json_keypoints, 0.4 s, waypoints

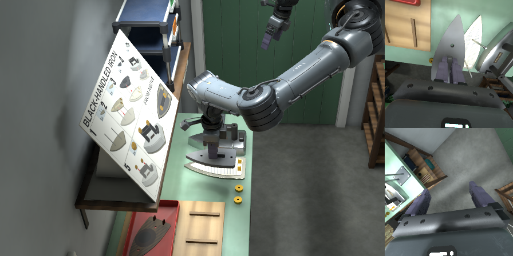R 245 -370 1021, 27 0 -96, -47 -87 -13, 94. L 443 220 961, 0 0 -100, -4 -100 0, 12. Base. Camera 325 1468 2178, 11 -74 -66, -99 -9 -6
{"right": {"points": [211.9, -369.6, 1136.8, 271.3, -320.2, 1028.8, 217.9, -419.8, 1013.9]}, "left": {"points": [442.8, 219.2, 1081.3, 442.5, 204.0, 961.3, 443.7, 235.6, 961.4]}, "base": [0.0, 0.0, 0.000]}

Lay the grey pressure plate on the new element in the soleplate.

{"right": {"points": [212.4, -369.5, 1136.9, 271.9, -320.0, 1028.9, 218.5, -419.7, 1014.1]}, "left": {"points": [441.3, 130.4, 1076.4, 441.2, 121.0, 956.3, 441.8, 141.0, 956.4]}}
